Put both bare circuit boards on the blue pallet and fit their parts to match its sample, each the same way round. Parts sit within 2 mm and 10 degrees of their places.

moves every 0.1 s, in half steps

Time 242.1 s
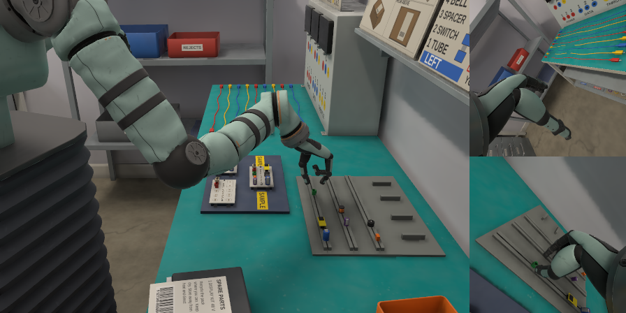C524 R546612465500600500600500497011t513522604i513556605m505536563e478570405 L412562571500600500461500408081t513510603i518411604m503411605e345556524

R497478497
R498476499
R497480501
R497496501
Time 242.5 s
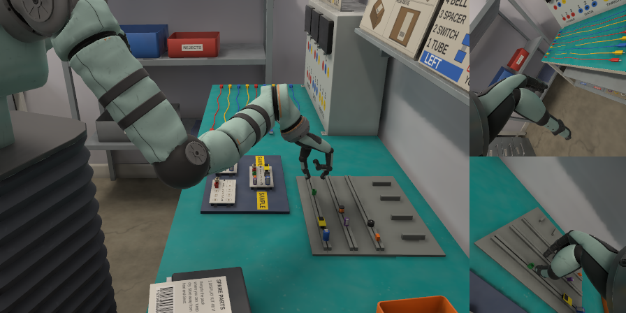C524 R546608465500600500600500497011t513522604i513556605m505536563e478570405 L412562571500600500461500408081t513510603i518411604m503411605e345556524

R498512499
R498516499
R496512499
R496506499
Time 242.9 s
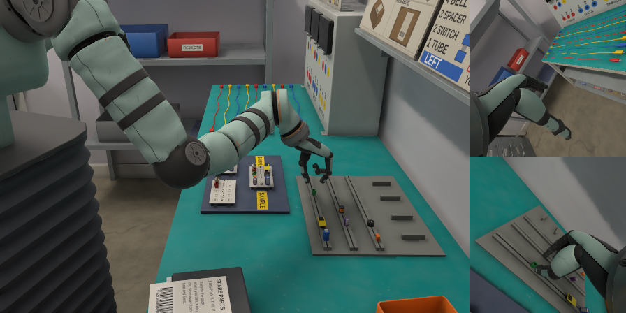C524 R546612465500600500600500497011t513522604i513556605m505536563e477571405 L412562571500600500461500408081t513510603i518411604m503411605e345556524

hold
hold
hold
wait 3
R498504499500504500500
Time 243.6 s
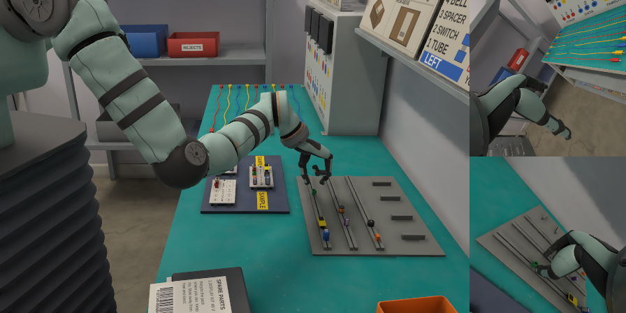C524 R546613465500600500600500497011t513522604i513556605m505536563e477571405 L412562571500600500461500408081t513510603i518411604m503411605e345556524

R498512499500508500500
R498518499500506500500
R498520499500504500500
R498516499
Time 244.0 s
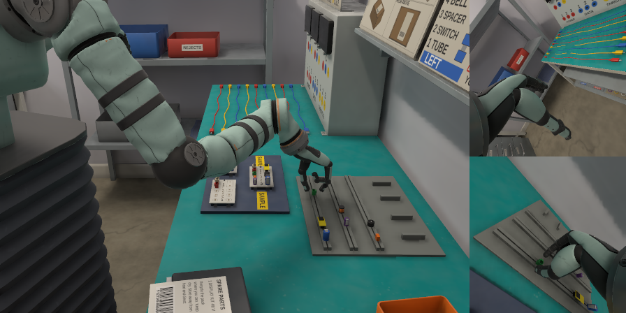C524 R546618465500600500600500492011t513522604i513556605m505536563e477572407 L412562571500600500461500408081t513510603i518411604m503411605e345556524

R498510499
hold
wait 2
Rt500505500i500497500
R496498500
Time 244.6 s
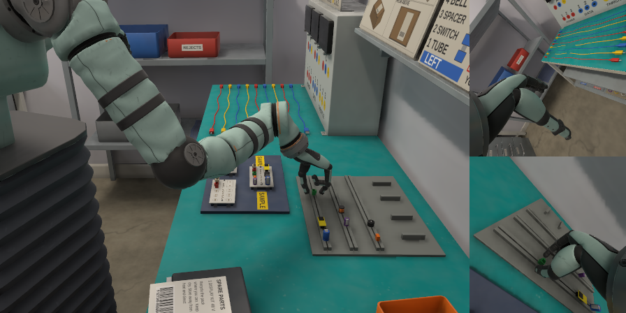C524 R546619465500600500600500492010t513523605i513555605m505536563e476572407 L412562571500600500461500408081t513510603i518411604m503411605e345556524

Rt500505500i500496500
Rt499505500i500496500
Rt499504500i500496500
Rt499505500i500496500
